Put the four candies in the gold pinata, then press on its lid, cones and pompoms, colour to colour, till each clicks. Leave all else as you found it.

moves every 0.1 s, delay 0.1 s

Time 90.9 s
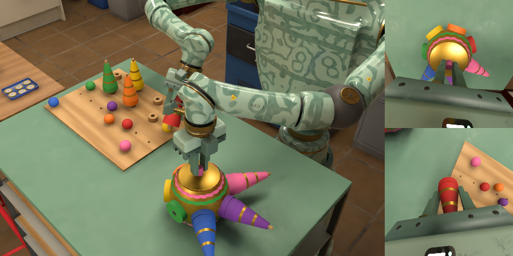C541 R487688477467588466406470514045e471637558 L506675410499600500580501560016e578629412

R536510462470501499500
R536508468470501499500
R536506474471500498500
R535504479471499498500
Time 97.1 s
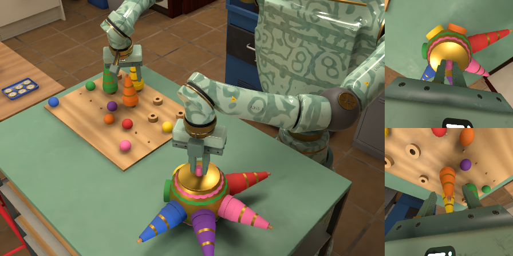C541 R450682515498597526400500490062e472628571 L506675410499600500597501475016e577632414

R500524500500500501497
R500526500
R500523500500500500497
R500517500
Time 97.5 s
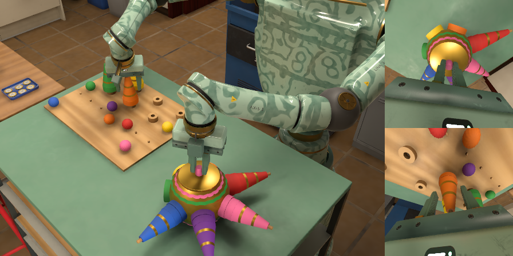C541 R450692515497597526400500490056e473633571 L506675410499600500597501475016e577632414

R501509500500500500497
hold
R500500500500500500497
hold
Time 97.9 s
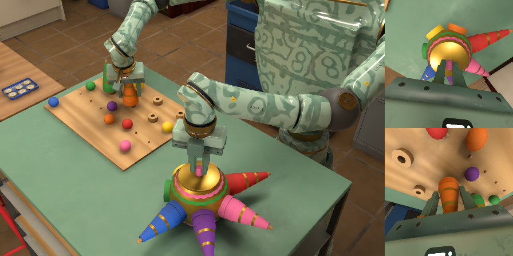C541 R450696515498597526400500490050e473635570 L506675410499600500597501475016e577632414

R501500500500500500497
R501499500
R500497500500500500497
R500485500
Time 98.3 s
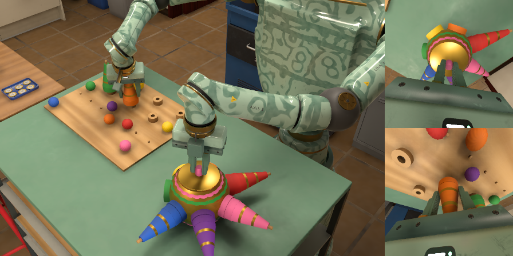C541 R450697516498597526400500490045e473635570 L506675410499600500597501475016e577632414

R501474499500500501497
R504473495498501502500
R507479489496503505500
R515489478491506511500
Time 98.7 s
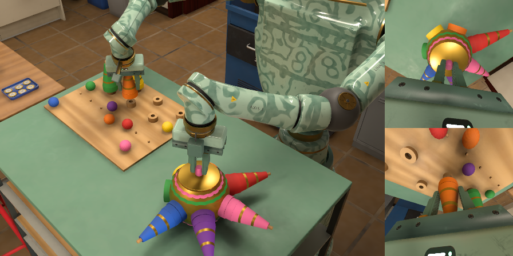C541 R450689515497597525400499490045e472631571 L506675410499600500597501475016e577632414

R522498466486508516500
R528504459481509517500
R532506454478509518500
R536506452475508516500
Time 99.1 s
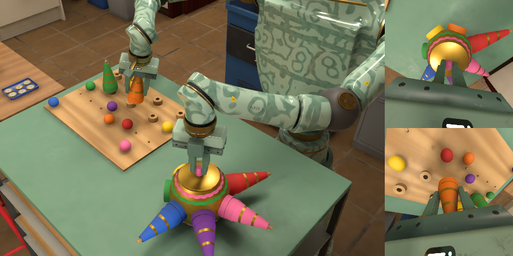C541 R459686502478597507403477504045e473633571 L506675410499600500597501475016e577632414

R538506453474505513500
R540507454473503511500
R543507454472502509500
R546507456471501506500
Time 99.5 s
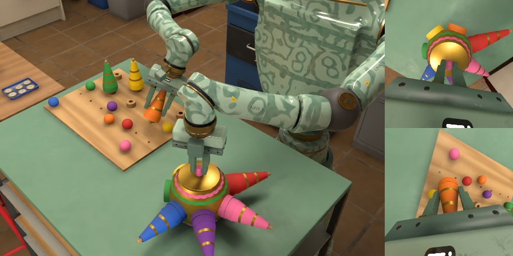C541 R475689481458587474410464525045e474643564 L506675410499600500597501475016e577632414

R547507459471499503500
R547507463471497501500
R547506466471496500500
R546506470471494498500
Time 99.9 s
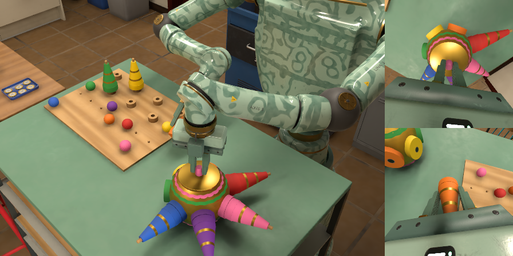C541 R495691464454566441412474539045e481659557 L506675410499600500597501475016e577632414

R543505474472492497500
R539504478475491497500
R534503480479491498500
R521502481486494499500
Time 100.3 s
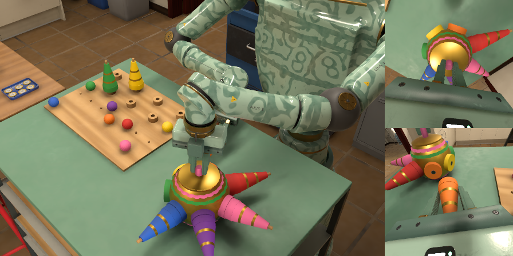C541 R514693452463538415408494538045e489669556 L506675410499600500597501475016e577632414

R507502484493497499500
R500502490
hold
hold
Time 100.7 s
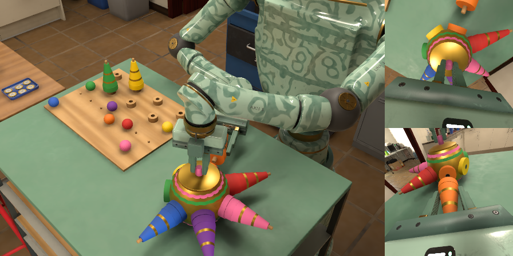C541 R519693445468526409406501533045e492672553 L506675410499600500597501475016e577632414

hold
hold
R498499494 L501505499
R495499488 L501507499
R494499485 L501509499
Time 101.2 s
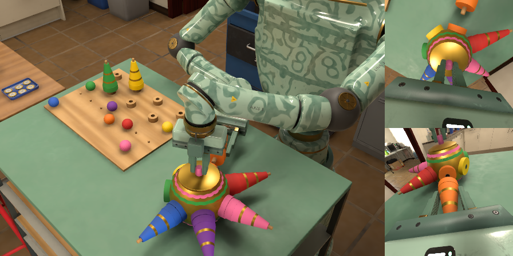C541 R518693444468526409406500533045e492672552 L506675410499600500597501475016e577632414

R494499486 L501510499
R495500487
R496500488500499500500
R496500489
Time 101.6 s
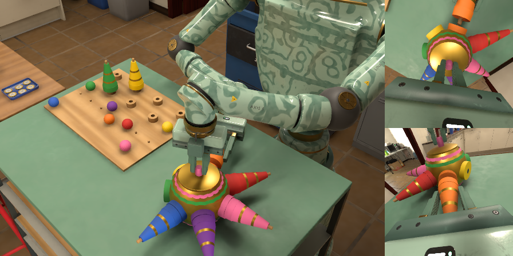C541 R516693439468526409406500533045e491672548 L505675410499600500597501475016e577632414

R496500490
R496500490 L502510501
R497500490 L502510502
R496499489
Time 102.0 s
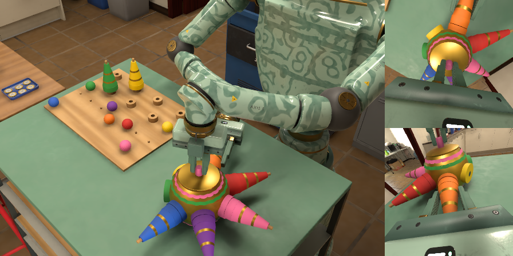C541 R515693435469526409405500532045e491671545 L506675410499600500597501475016e577632414

R496499488 L502510503
R496500489
hold
hold
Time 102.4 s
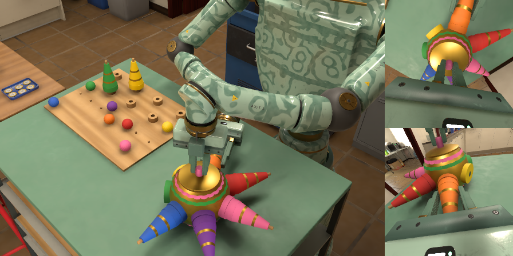C541 R515693434469526409405500532046e491671544 L506675409499600498597501475016e578632413

R498499496 L501509503
R500499500 L500508502
R500500501 L501508501
hold
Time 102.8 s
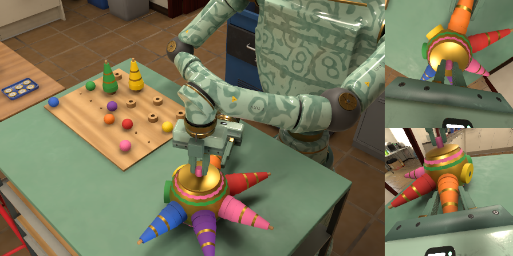C541 R515693434469526409405501532046e491671544 L506675409499600499597501475016e577632414

hold
R501500501500500501510 L501505501
R501499503500500501516 L501503501
R504496512
R506491520501501499500e497497512
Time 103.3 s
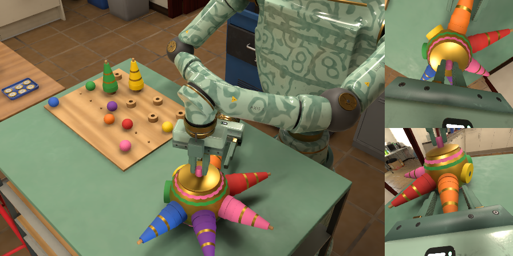C541 R515693434469526409405500532062e491672545 L506675409499600500597501475016e577632413

R502488520506504496500
R495487516512508493500 L501502501
R490485515517511490500 L501500501
R486484519521513488500 L501498501501501500500
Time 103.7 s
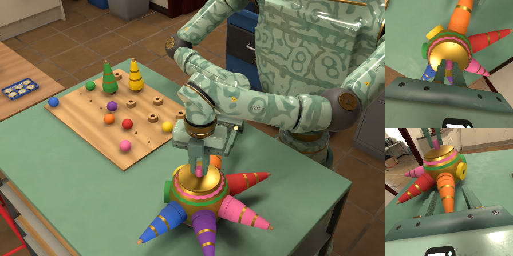C541 R515688442465536414408502538062e490671548 L506675409499600500597501475016e577632413

R477486526524512489500 L501498501501506500500
R468489534525508492500 L501498501500511500500
R458493541525504493500 L500498501500516500500
R452496546525502494500 L500498501500519500500
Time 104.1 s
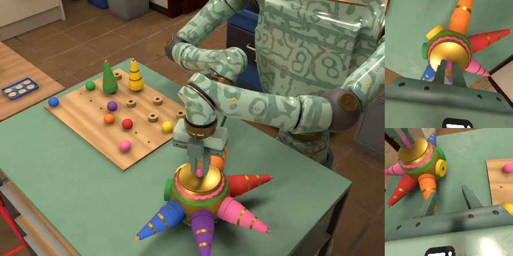C541 R505683453461567437415500552062e489669546 L506675409499600500594501466016e577632413

R451496549524500495500 L500498501500521500500
R453495550522499495500 L500498501500523500500
R456494553521498494500 L500498500499524500500
R457493556520497494500 L501498500499523500500
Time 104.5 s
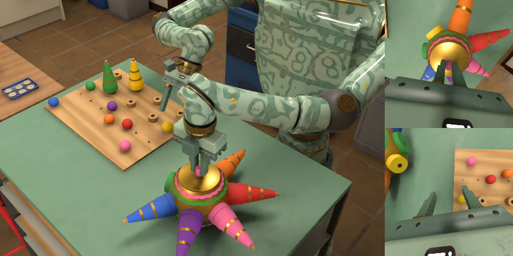C541 R487682471467586461414490551062e478653559 L506675409500600501581501442016e577633414

R460492557519496493500 L501498501500522500500
R463492559519495492500 L501498501500521500500
R467493561519493491500 L500498500500517500500
R470494562519492490500 L500499500500513500500
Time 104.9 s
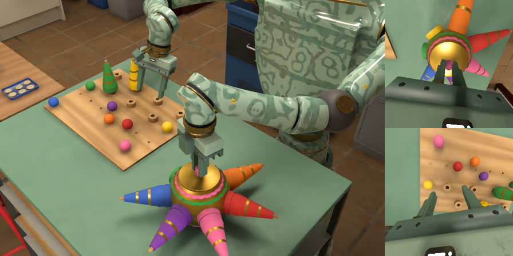C541 R467679498479597489410485540062e475637576 L506675409500600501553501415016e576634415

R474494565519491488500 L501501500500508500500
R478495565518491486500 L501502501
R482497557515492487500 L501503501500500500500
R486501546512493489500
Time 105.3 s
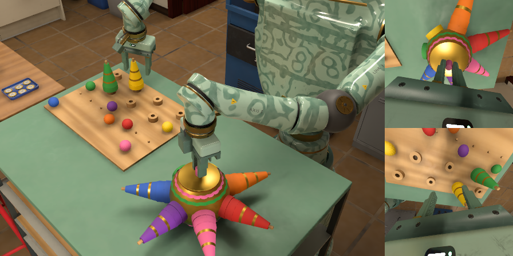C541 R457677521493599511404490526062e478626587 L506675409500600501541501409016e576634415

R491509528508496494500
R496516511503498498500
R500512502
hold
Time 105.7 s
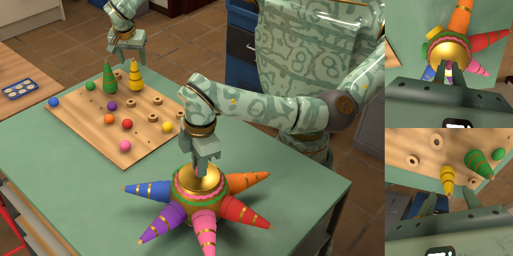C541 R452679537504597525401500517062e480625590 L506675409500600500541500409016e576634415

R500500500
hold
R500501500500500500497
R500509500
R500518500500500500497
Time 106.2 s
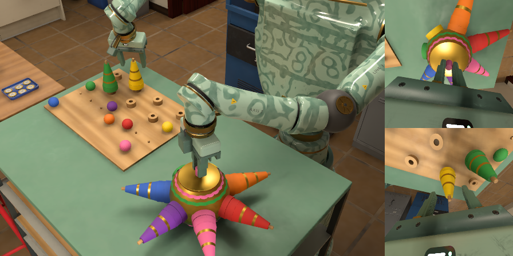C541 R452682538504597525401500516058e480625590 L506675409500600500541500409016e576634415

R500524500
R500527501500500500497
R500524501
R500517500500500500497
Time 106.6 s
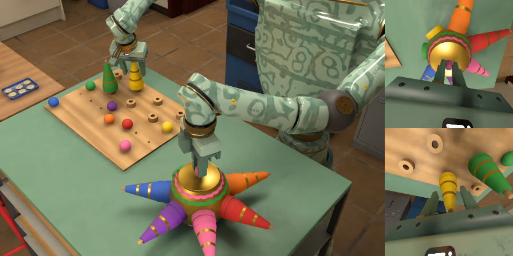C541 R452692538504597526401500516052e480628589 L506675409500600500541500409016e576634415

R500509500
R500503500500500501497
hold
R501500500500500500497
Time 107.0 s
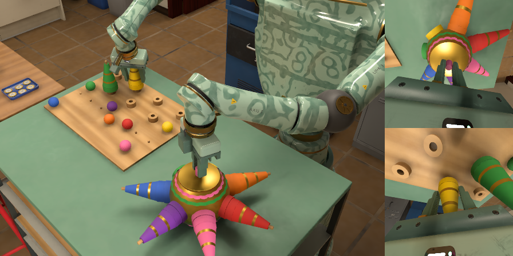C541 R452697538504597526401500516047e480630589 L506675409500600500541500409016e576634415

hold
R500499500500500500497
R500497500
R500486500500500500497
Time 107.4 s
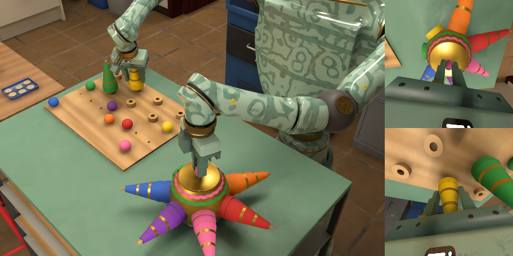C541 R452697538504597526401500516045e480630589 L506675409500600500541500409016e576634415

R500474500
R502473495498502501500
R506478488496504503500
R512487473491507508500
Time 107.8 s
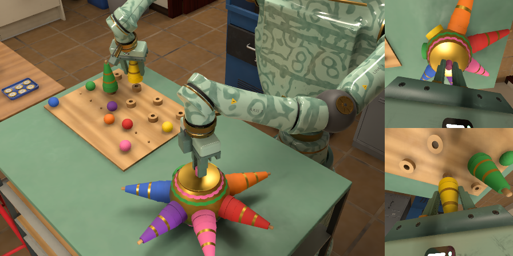C541 R452688537504597524401499517045e480627589 L506675409500600500541500409016e576634415

R517495457486511512500
R522501446483514513500
R525502441480514514500
R527503439479512513500
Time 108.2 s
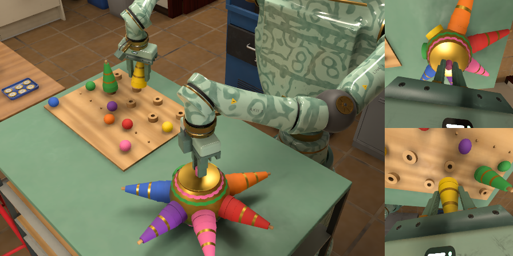C541 R459685520491599507406489533045e479629588 L506675409500600500541500409016e576634415

R528504438478511511500
R529505439478508510500e500538472
R531505441478506510500
R534506444478504510500
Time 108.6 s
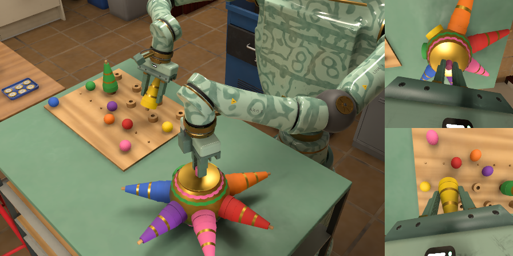C541 R471687494473594479415487552045e478642577 L506675409500600500541500409016e576634415

R538508446478503510500
R542509449478501510500
R544509454478498510500
R546509460477494509500
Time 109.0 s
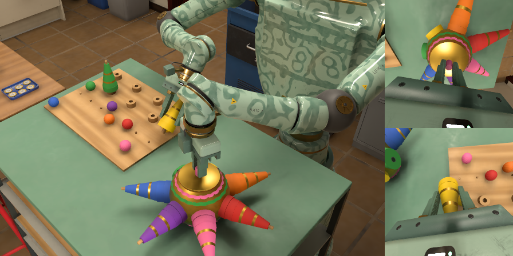C541 R487689471458578453420493559045e484661563 L506675409500600500541500409016e576634415

R545507466477490509500
R543505472478486509500
R540504478479484510500
R536504482481485509500
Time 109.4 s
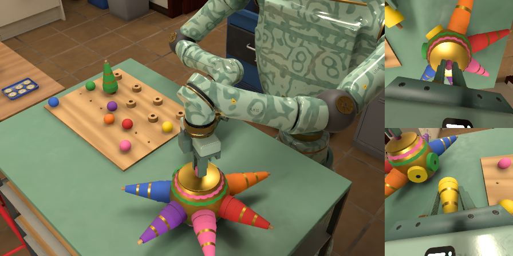C541 R504692457457555429415501552045e493672559 L506675409500600500541500409016e576634415

R531503484483486508500
R519503484489491506500
R508502485495495503500
R502501491
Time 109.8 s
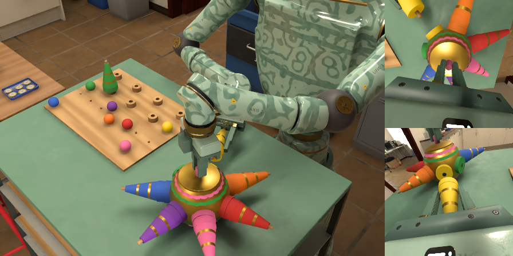C541 R518693448468528410406500534045e496675559 L506675409500600500541500409016e576634415

R500500497
hold
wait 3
R500501501
hold
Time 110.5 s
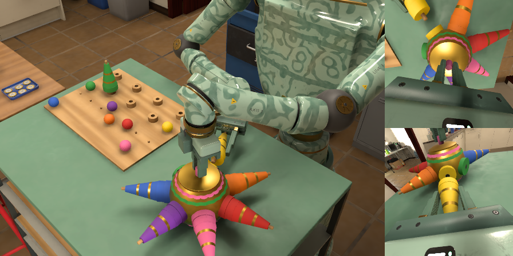C541 R518693445469526409405500532045e496675557 L506675409500600500541500409016e576634415

hold
hold
R497498494499500501500 L500505501
R495497487 L500507501
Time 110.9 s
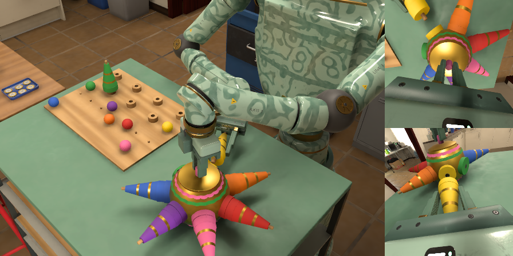C541 R518693445469526409405500532045e496675557 L506675409500600500541500409016e576634415

R494498485 L501509501
R495499486 L501510501
R496500488 L501511501
R496500489
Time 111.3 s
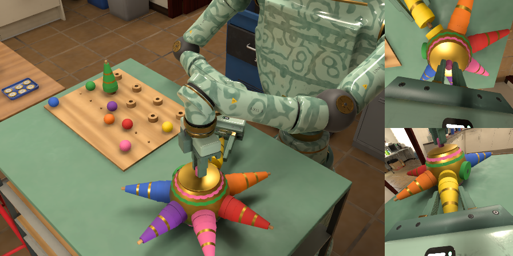C541 R516693440469525408405500532045e495675552 L506675409500600500541500409016e576634416

R495500489
R496499490
R496500491 L501511502
R497500491 L501511504
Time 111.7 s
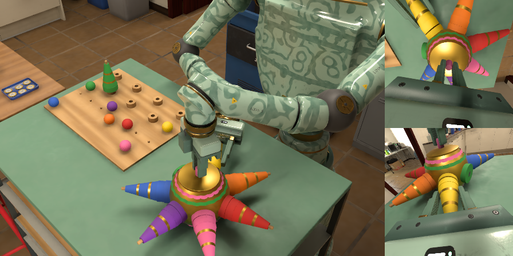C541 R515693435469526408405500532046e495675549 L506675409499600500541500409016e576634416

R496499489499501500500
R495499488
R495499489499500500507
hold
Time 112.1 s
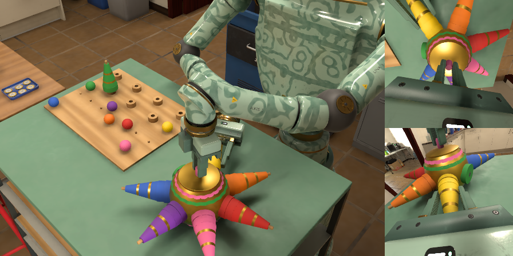C541 R514693434468526409405500533046e496676547 L506675409499600499541499409016e576635415

hold
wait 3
R498499496 L501509503
R499499500 L501508502
R500499501 L501508501
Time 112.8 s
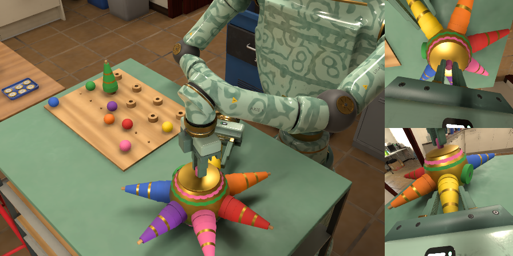C541 R514693434469526409405500532047e496676547 L506675409499600499541500409016e577635415

hold
hold
R500499500500500500510 L501505501
R500499502500500500515 L501503501
R503496511
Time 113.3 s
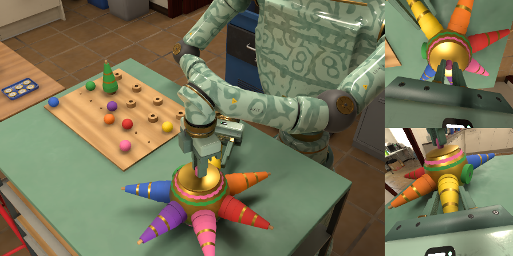C541 R514693434469526409405500533047e496676547 L506675409499600500541500409016e576635415

R506493520500500498500
R500490522502501488500
R492487520504502477500
R485485521507505467500e478477518 L500500501
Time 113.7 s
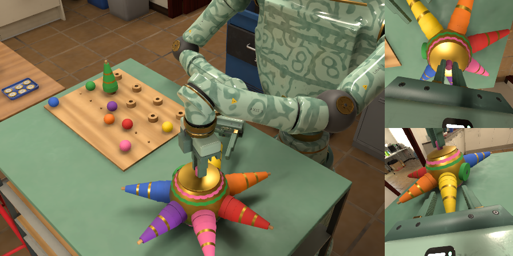C541 R516691440469527409406503533061e494674553 L506675409500600500541500409016e576634415

R479484525509508460500e473468519 L501498501501501500500
R471485531512513458500 L501498501501506500500
R464487537515517460500 L501498501500512500500
R457491541515520465500 L500498501500516500500
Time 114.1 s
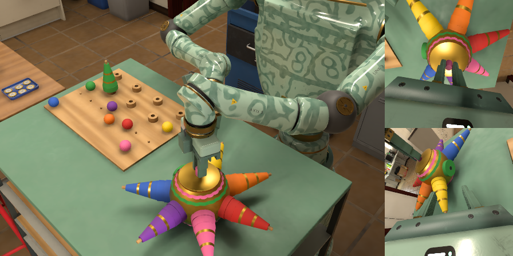C541 R508684450482550415422545543061e484662563 L506675409500600500540500408016e577635415

R453495542515521472500 L500498501500519500500
R452498543515521477500 L500498500500522500500
R452498545515522479500 L501498500500523500500
R454498545514523481500 L501498501500523500500
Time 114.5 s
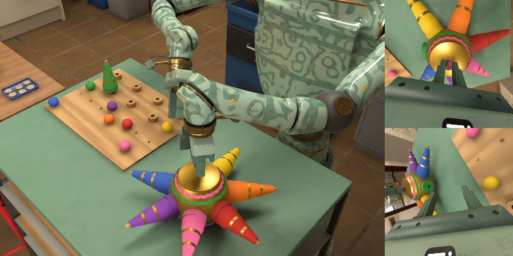C541 R487681470491576436471559575061e477642576 L506675409500600501509501400016e576635416

R454497546513523482500 L500498501500523500500
R455497548512523483500 L500498500499522500500
R457496548511524485500 L501498500499521500500
R458495548511524486500 L501498501500518500500
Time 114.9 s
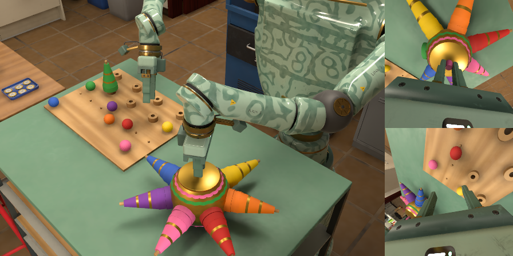C541 R469681487495588452509548587061e479629587 L506675409501600501479501402016e576636417

R459496549510523486500 L501499500500514500500
R460496549509522486500 L501501500500508500500
R461495549509522486500 L501503500
R462495549508522487500
